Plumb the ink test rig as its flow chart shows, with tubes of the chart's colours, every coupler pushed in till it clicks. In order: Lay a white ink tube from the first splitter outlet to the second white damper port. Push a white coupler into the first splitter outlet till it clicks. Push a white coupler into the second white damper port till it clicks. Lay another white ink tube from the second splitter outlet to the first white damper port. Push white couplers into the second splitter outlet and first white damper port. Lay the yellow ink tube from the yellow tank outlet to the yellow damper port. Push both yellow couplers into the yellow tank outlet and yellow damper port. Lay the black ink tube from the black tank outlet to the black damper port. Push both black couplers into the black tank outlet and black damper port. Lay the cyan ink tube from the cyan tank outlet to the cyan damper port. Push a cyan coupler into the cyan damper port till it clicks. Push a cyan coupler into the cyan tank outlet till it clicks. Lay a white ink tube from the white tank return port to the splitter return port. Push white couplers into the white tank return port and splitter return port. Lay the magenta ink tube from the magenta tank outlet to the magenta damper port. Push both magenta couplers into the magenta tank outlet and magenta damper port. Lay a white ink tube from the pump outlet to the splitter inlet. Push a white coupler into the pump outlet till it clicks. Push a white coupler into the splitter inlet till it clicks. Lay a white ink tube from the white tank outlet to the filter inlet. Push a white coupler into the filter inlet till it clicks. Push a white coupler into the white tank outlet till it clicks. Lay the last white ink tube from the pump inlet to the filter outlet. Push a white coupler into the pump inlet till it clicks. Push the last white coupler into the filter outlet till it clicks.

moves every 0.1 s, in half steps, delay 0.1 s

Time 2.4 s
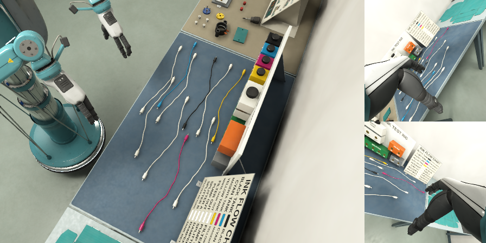C564 R435688355500600500570500429096t515488623i521606624m504606625e354653336 L450710433500600500430500571096t515512623i521394624m504394625e409683516

hold
Lm500502500
Li498500500m500519499
Li496500500m500544485
Li495500500m501555462
Lm502541456
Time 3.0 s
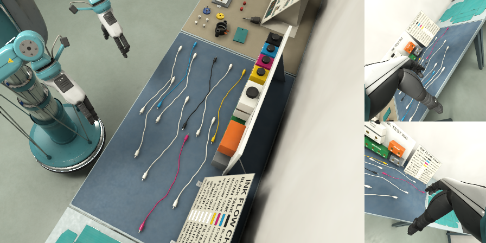C564 R435688355500600500570500429096t515488623i521606624m504606625e354653336 L450710433500600500430500571086t515512623i518395624m504427618e409683516

Li498500500
Lm501504487
Lm501502493
Lm500500495
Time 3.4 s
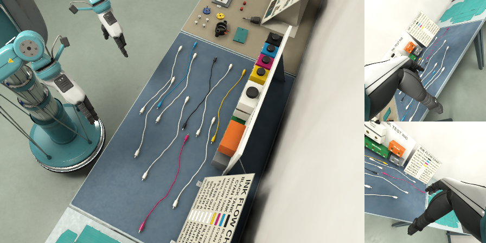C564 R435688355500600500570500429096t515488623i521606624m504606625e354653336 L450710433500600500430500571072t515512623i516395624m506456579e409683516

Rm500498500
Ri498500500m500481499
Ri496500500m500456485
Ri495500500m501445462
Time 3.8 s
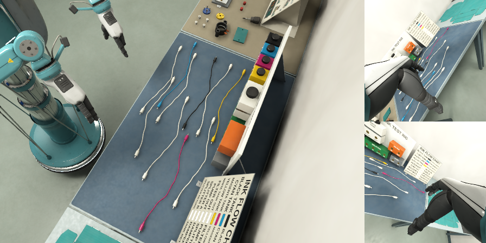C564 R435688355500600500570500429096t515488623i520606624m504594625e354653336 L450710433500600500430500571072t515512623i516395624m506456574e409683516

Rm502459456
Ri498500500
hold
Rm501498493
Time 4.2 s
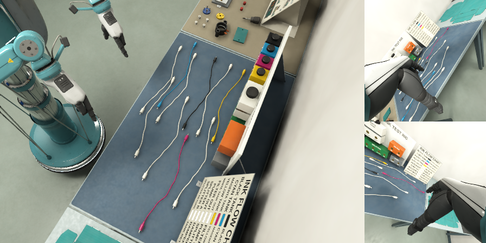C564 R435688355500600500570500429071t515488623i516604624m506544580e354653336 L450710433500600500430500571072t515512623i516395624m506456574e409683516

Rm500500495
R500504500e499514504 L500504500
R500516500e501538510 L500516500e500516500
R500532500e502562514 L500532500e500530500
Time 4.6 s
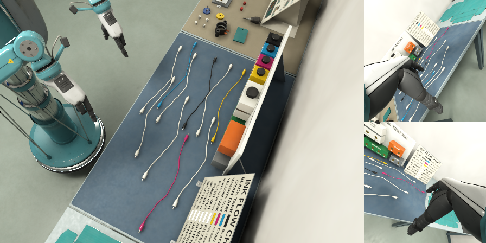C564 R435689355500600500570500429072t515488623i516605624m506544575e354654337 L450710433500600500430500571072t515512623i516395624m506456574e409683516

R500544500e502576516 L500544500e498540500
R502554500e499582518 L500554500e494544499
R500554500e502576516 L500552500e494544499
R500546500e502566512 L500546500e498542500
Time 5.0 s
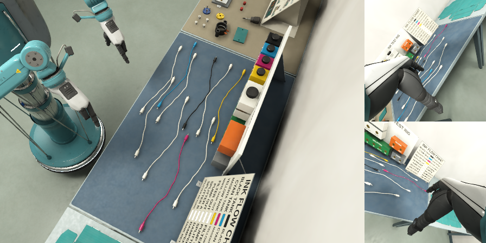C564 R435699355500600500570500429072t515488623i516605624m506544575e354669340 L450721433500600500430500571072t515512623i516394624m506456574e408691516

R500544500e503562510 L500542500e500542500
R500542500e505562511 L502542500e500542498
R500542500e505562511 L502544500e500544498
R500544500e504564513 L502550498502500502500e501544496
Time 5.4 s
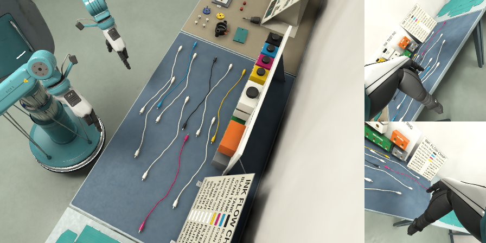C564 R435708354500600500570500429072t515488623i516605624m506544575e355683343 L450730433500600500430500571072t515512623i516394624m506456574e407700516

R500542500e504562515 L500548498e503542496
R500536500e506560515 L500542498502500502500e505538497
R500528502e508558517 L500534500e508536499
R500516502e507544519 L500520500e508526499
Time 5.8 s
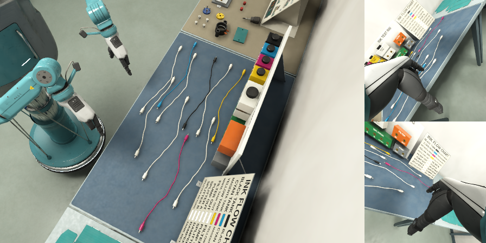C564 R435716354500600500570500429072t515488623i516605624m506544575e355696345 L450740433498600501430498571072t515512623i516394624m506456574e408709515

Re504522515
hold
hold
hold
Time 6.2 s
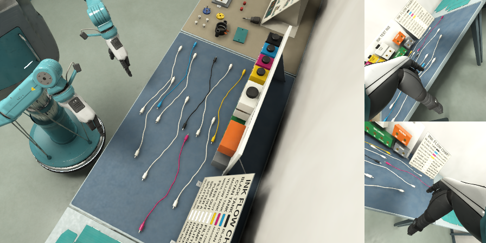C564 R435717355500600500570500429072t515488623i516605624m506544575e357702348 L450741433498600501430498571072t515512623i516394624m506456574e409712515

hold
hold
L499500494
L496500483498500502500
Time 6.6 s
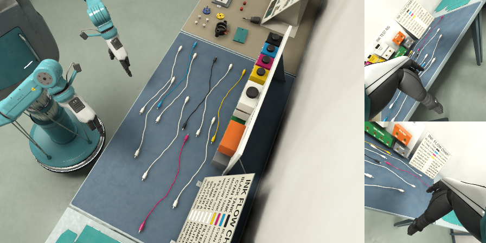C564 R435717355500600500570500429072t515488623i516605624m506544575e356702348 L450741433498600501430498571072t515512623i516394624m506456574e409712515

L494500473493500505500
L489500462491500507500
L487500452491500507500e524512473
L484496441489500508500e531512468
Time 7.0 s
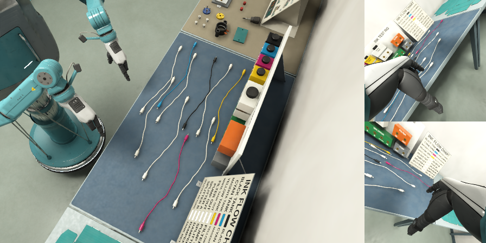C564 R435718355500600500570500429072t515488623i516605624m506544575e356702348 L448741426495600497430499571072t515512623i516394624m506456574e411715511

L481494435489502508500e534514460
L476492428489502508500e535516452
L473488423488502510500e540512447
L469484419486504510500e544508444
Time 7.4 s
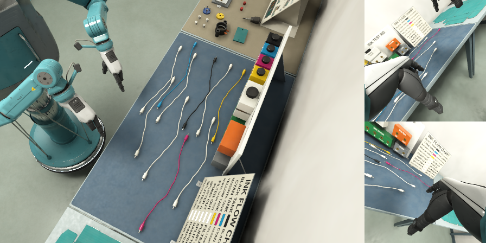C564 R435717355500600500570500429072t515488623i516605624m506544575e356702348 L444740411489599489430500572072t515512623i516394624m506456574e418718503

L467482419489504508500e549504440
L467482421491504507500e551498437
L465480422493504505500e552490435
L464478426493504503500e552482433
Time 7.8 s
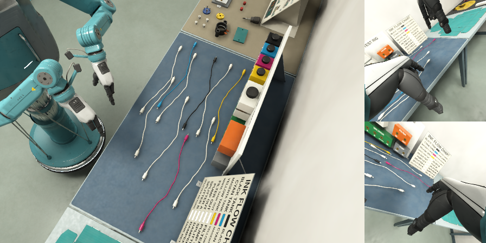C564 R435718355500600500570500429072t515488623i516605624m506544575e356702348 L436736394483597483432501574072t515512623i516394624m506456574e428719490

L467480433496504499500e554476435
L470484441498504498500e553468437
L473488450503504494500e551462437
L475492460507506491500e547456438
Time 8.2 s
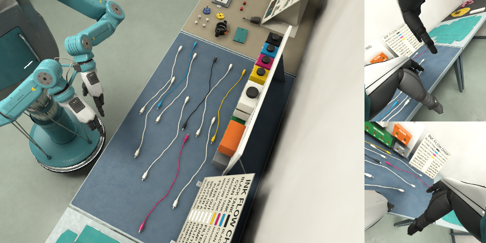C564 R435718355500600500570500429072t515488623i516605624m506544575e356702348 L429732380483597482434503575072t515512623i516394624m506456574e439714475

L482496469510506487500e545452442
L491498475510504485500e542446447
L503500482510502483500e537444451
L512500488511500481500e532442458
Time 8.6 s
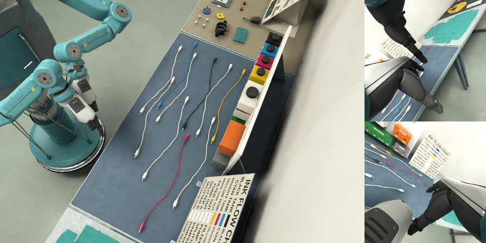C564 R435718355500600500570500429072t515488623i516605624m506544575e356702348 L427731374493599489437504577072t515512623i516394624m506456574e449704462

L517502494513500478500e528442462
L521504505520504475500e523444463
L522506513526506475500e519448466
L526506518528506476500e514452470
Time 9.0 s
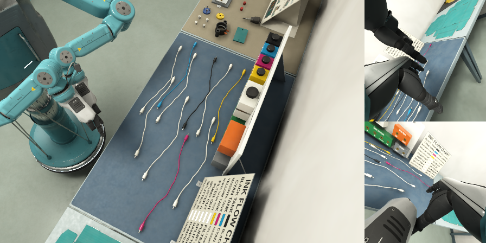C564 R435718355500600500570500429072t515488623i516605624m506544575e356702348 L432732375510600501439505579072t515512623i516394624m506456574e455692454

L526502518523506477500e512456475
L526500518521504479500e509464479
L524498514516502484500e506470485
L519496511512502488500e504476488
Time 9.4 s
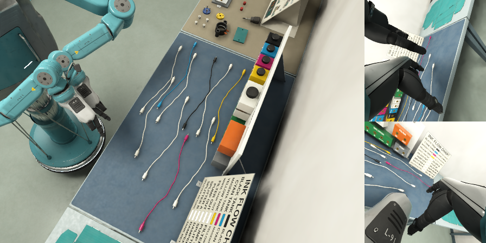C564 R435718355500600500570500429072t515488623i516605624m506544575e356702348 L438732379526595517442501582072t515512623i516394624m506456574e457683448

L511496508509502491500e501484490
L506498503
hold
hold
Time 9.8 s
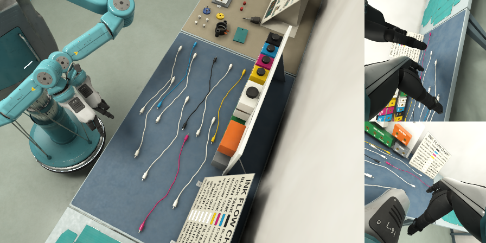C564 R435718355500600500570500429072t515488623i516605624m506544575e356702348 L440732380531593522443500582072t515512623i516394624m506456574e458679447

hold
R484510484495500505500t500505501i499495501e491494477 Lt500495501i500505501
R473518474491500509500t500511501i499489501e485492466 Lt500489501i499511501
R481512479493500507500t500512501i500488501 Lt500488501i500511501
R495504495t500511499i500487495 Lt500489499i500512495
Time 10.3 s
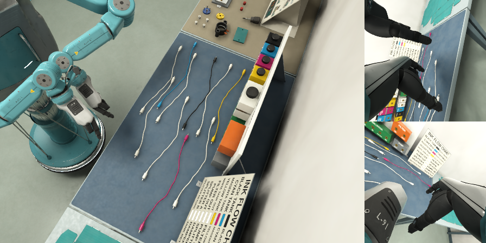C564 R432719352497600497570500429064t515493624i515599625m506544575e355701344 L440732380531593522443500582064t515507624i515401625m506456574e458679447

Rt500510494i500487488 Lt500490494i500513488
Rt500512487i501487483 Lt500488487i501514483
Rt500511484i501490487 Lt501489484i501511487
Rt501510488i502490494 Lt501490488i501510494
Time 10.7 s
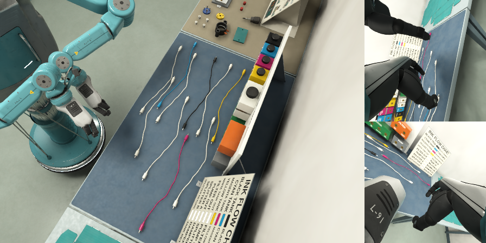C564 R431720351496600496570500429038t516509619i515580614m506544575e354701344 L440732380531593521443500582039t516491619i516419614m506456574e458679447

Rt501511494i501490499 Lt501489494i501510499
Rt501510498i500495500 Lt500490498i500505500
Rt501511499i500495500 Lt501489499i501505500
Rt500502499i501497499m500500499 Lt500498499i501503499
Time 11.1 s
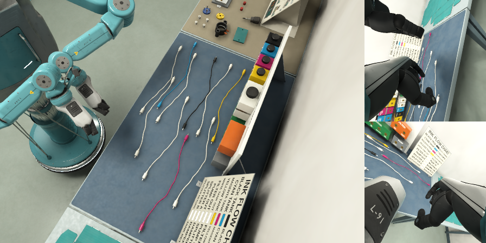C564 R431720351496600496570500429020t517522607i517569608m506544575e354701344 L440732380531593521443500582020t517478607i517431608m506456574e458679447

Rt500505497i502489495m500500497 Lt500494497i502511495m500500497
Rt500497500i500498500m501500500 Lt500503500i500502500m501500500
Rt501502500m500500501 Lt500499500m500500501
R495500495t500501500i500499501m500500501 L502500502t501499500i500501501m500500501
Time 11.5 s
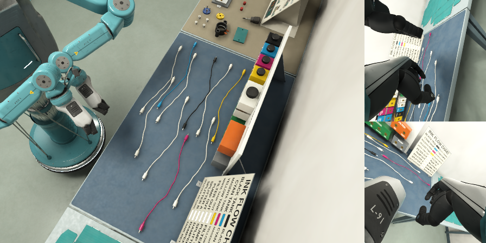C564 R431720351496600496570500429010t517527605i518562605m506543573e354701344 L440732380531593521443500582010t517472605i518438605m506456573e458679447

R472500472t500500501i500501501m500500501e474494458 L516500518t500500501i499499501m500500501
R447500446t500503499i500497499e450482422 L532500531t500497499i500503499m500500499
R435500432t500501501i499502501e435472406 L536500529t500499501i500498501m500500501
R433502434500500502500t500501500i500501500e430468413 L532500517500498500500t500499500m499500500
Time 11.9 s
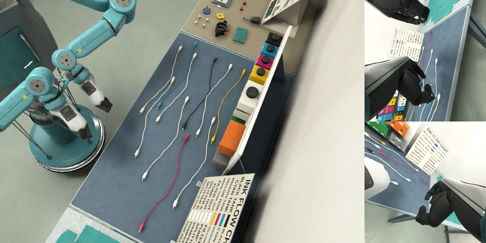C564 R426720345496600495570500429011t517528606i518564607m506543574e349700336 L444732384531593521443500582011t517472606i518436607m506456574e459678451

R426514437493500509500e433478434 L529500506500494500500m500500501
R422526438486498516500e436494455 L528500500500488500500
R420534440483498518500e436502465 L527500498500486500500
R421536442483498520500 L527500496500486500500
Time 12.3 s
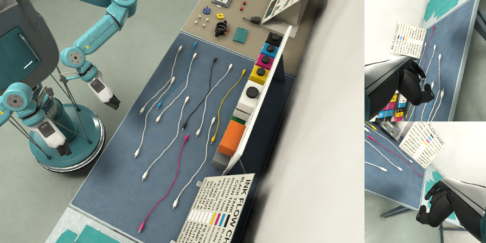C564 R410723332491599490571499430010t517529606i518565607m506543574e335695321 L450732386530593523440500580010t517471606i518435608m506457575e460677456

R423534445483500520500 L527500496500486500500
R429530447483500518500 L525500497500486500500
R443524458486500512500 L518500499498490500500
R460518470491498509500 L514500498498494500500
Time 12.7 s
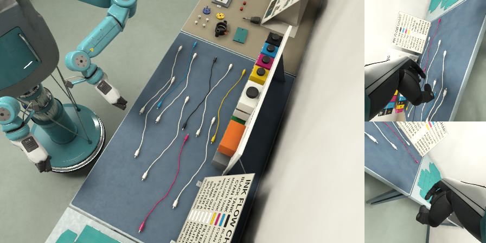C564 R393729319478595478572500430010t517529606i518565607m506543574e321696315 L456732385527593526432500573010t517471606i518435608m506457575e460677455

R480510485495498505500 L508500499500496500500
hold
R500500500
hold
